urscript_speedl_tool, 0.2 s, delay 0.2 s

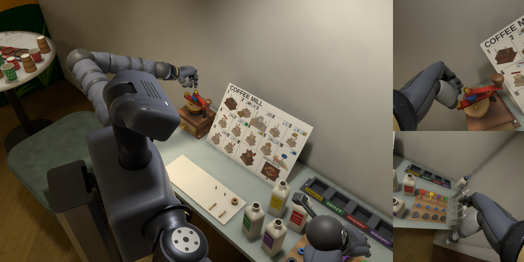R 337 799 385, 0 100 0, 91 0 41, 96, tips 15 -12 123, 21 106 124, 4 106 125, -13 107 122, -28 104 102. L -19 901 1223, 30 94 16, -66 33 -67, 0, tips 21 -44 80, 18 -48 124, 6 -43 75, -10 -40 66, -22 -38 60. Base. Camera 1939, -1 70 72, 100 1 0

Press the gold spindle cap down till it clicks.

speedl(in_tool([0.000, 0.000, 0.000, 0.00, 0.00, 0.00]), a=5) # right
rq_move(0) # right
set_thumb([0.000, 0.000, 0.000]) # right
set_index([0.000, 0.000, 0.000]) # right
set_middle([0.000, 0.000, 0.000]) # right
set_ring([0.000, 0.000, 0.000]) # right
set_little([0.000, 0.000, 0.000]) # right
speedl(in_tool([-0.004, 0.011, 0.038, 0.00, 0.00, 0.00]), a=5) # left
rq_move(255) # left
set_thumb([0.000, 0.000, 0.000]) # left
set_index([0.000, 0.000, 0.000]) # left
set_middle([0.000, 0.000, 0.000]) # left
set_ring([0.000, 0.000, 0.000]) # left
set_little([0.000, 0.000, 0.000]) # left
set_base([0.000, 0.000, 0.00])
